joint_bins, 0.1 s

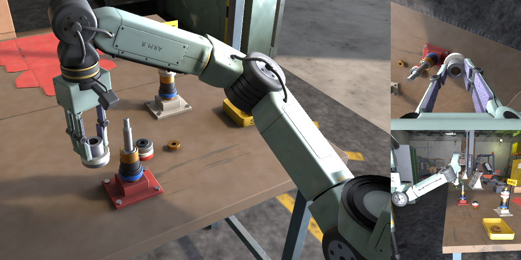R joints 26 114 -70 76 -69 114 -116, 729 144 213, 0 0 -100, 10 100 0, 34. Torso joints 564. Camera 214 524 687, 47 -66 -58, -80 -60 2

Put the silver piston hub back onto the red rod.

135 136 123 122 135 127 117 56 128
